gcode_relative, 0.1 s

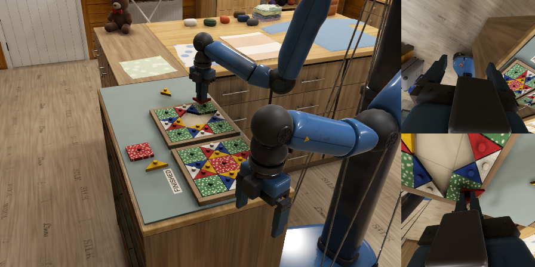R 255 -549 951, 0 -1 -100, 28 -96 1, 12. L 632 118 1052, 0 0 -100, 0 -100 0, 94. Base. Camera 1080 471 1610, -53 -66 -54, -78 62 2

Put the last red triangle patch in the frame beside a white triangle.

T1 G91 G1 X3.6 Y20.6 Z0.9 A0.5 B0.0 C6.8 S0.3
